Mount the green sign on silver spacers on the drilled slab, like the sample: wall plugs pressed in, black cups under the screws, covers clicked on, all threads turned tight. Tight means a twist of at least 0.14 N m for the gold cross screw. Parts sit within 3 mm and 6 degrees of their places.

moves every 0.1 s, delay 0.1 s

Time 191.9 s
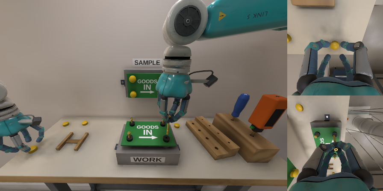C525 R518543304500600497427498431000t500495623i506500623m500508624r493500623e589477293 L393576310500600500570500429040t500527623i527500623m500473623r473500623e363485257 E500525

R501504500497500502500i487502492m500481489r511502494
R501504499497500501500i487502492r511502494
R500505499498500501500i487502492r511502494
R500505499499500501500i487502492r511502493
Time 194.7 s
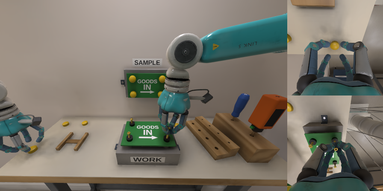C525 R519554305496600492428492431000t500495624i507500623m500508624r494500623e590485291 L393576310500600500570500429040t500527623i527500623m500473623r473500623e362485257 E500525

R497499499i487503492r510503494
R497501497i487503492r510503494
R499503498i488503493m499480488r511503494
R500504499i488503493r511503494
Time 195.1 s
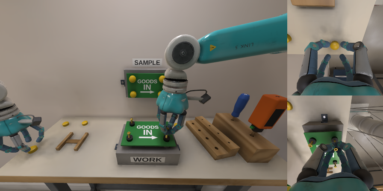C525 R518555305496600492428492431000t500495624i506500623m500508624r493500623e589485291 L393576310500600500570500429040t500527623i527500623m500473623r473500623e363485257 E500525

R500504499t500509495i488503492r510503494
R500504499i488503492m499480487r511503494
R500504499i488503492m499480487r511503494
R500504499i488503493m499480487r510504494
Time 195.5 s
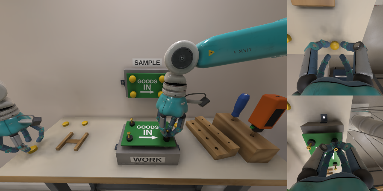C525 R518557305496600492428492431000t500495624i506500623m500508624r493500623e589486291 L393576310500600500570500429040t500527623i527500623m500473623r473500623e363485257 E500525

R501504499i488503493r510504494
R501503499i488503493r510504494
R500501499i488504493m499480487r510504494
Ri488504493m499480487r510504494
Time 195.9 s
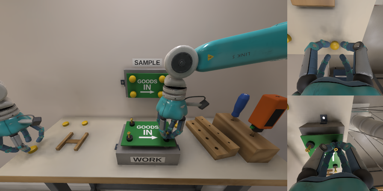C525 R519559304496600492428492431000t500495624i506500623m500508624r493500623e589488291 L393576310500600500570500429040t500527623i527500623m500473623r473500623e363485257 E500525

Ri488504493m499480487r510504494
Ri488504493m499480487r510504494
Rt500505498i494502497m500489495r505502498
Rt500499500i499500500m500499500r501500500
R500498499t500499500i501500500m500501500r499500500
R500498499t500497499i503500499m500502499r497500499
Rt500497499i504500499m500503499r496500499
Rt500491500i508500500m500507499r492500500
Rt500489500i512500500m500510499r489500500
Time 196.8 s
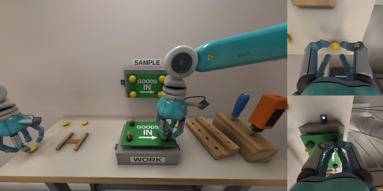C525 R518559304496600492428492431005t500492623i509500623m500510624r490500623e589488291 L393576310500600500570500429040t500527623i527500623m500473623r473500623e363485257 E500525

Ri508500500m500508499r492500500
R500493500i504500500r496500500
R500484499m500501500
R502478499500501500500
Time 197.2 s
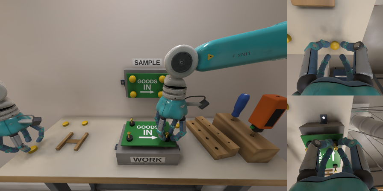C525 R518558305496600492428492431024t500481623i519500623m500519623r481500623e589487291 L393576310500600500570500429040t500527623i527500623m500473623r473500623e362485257 E500525

R506475500500504500500
R513474500500507499500t500492500i508500501m500508500r492500501e512481499
R522474501501508499500t500484500i517500501m500517500r483500501
R532475502501510499500t500485500i516500500r484500500
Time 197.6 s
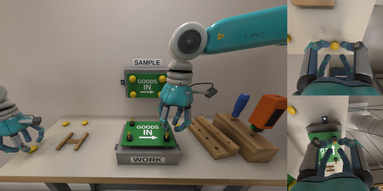C525 R521548305496600492424492436027t500479624i520500623m500520623r480500623e593481291 L393577310500600500570500429040t500527623i527500623m500473623r473500623e363485257 E500525

R541476502501511499500
R545477503501512499500
R546479503500513499500
R546480503500512499500
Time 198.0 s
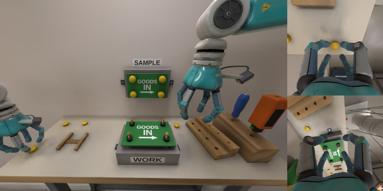C525 R538538306497600495414495449057t500465624i535500623m500535623r465500623e608473285 L393577310500600500570500429040t500527623i527500623m500473623r473500623e362485257 E500525

R547479503501512498500
R546479503501512498500
R546479503501512499500
R546479504501513499500
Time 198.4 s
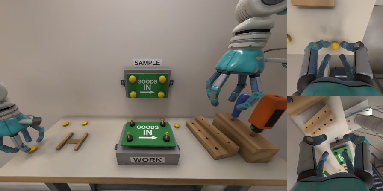C525 R559529308498600496406497466058t500465624i536500623m500536623r464500623e622466274 L393577310500600500570500429040t500527623i527500623m500473623r473500623e363485257 E500525

R547479504501513499500
R546480503500512499500
R545481503500512498500
R541485503501511498500
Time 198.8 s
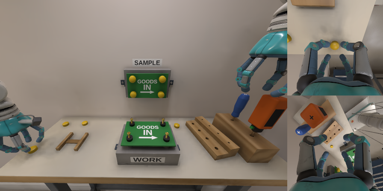C525 R579521310499600498401498485058t500465624i536500623m500536623r464500623e633461261 L393577310500600500570500429040t500527623i527500623m500473623r473500623e362485257 E500525

R534491503501509499500
R525499502501506499500
R517505501500505499500
R510511500500504500500
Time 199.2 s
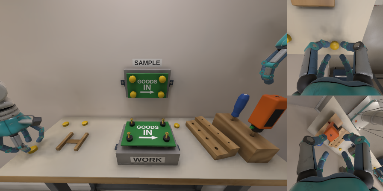C525 R593517311500600499400500498058t500465624i536500623m500536623r464500623e637458253 L393577311500600500570500429040t500527623i527500623m500473623r473500623e362485257 E500525

R504516500e501502499
R501514500500501499500
hold
R499500499
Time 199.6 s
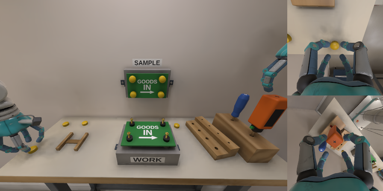C525 R597523312501600498400501502058t500465624i536500623m500536623r464500623e637459253 L393577310500600500570500429040t500527623i527500623m500473623r473500623e362485257 E500525

hold
hold
hold
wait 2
R501507499500500501500
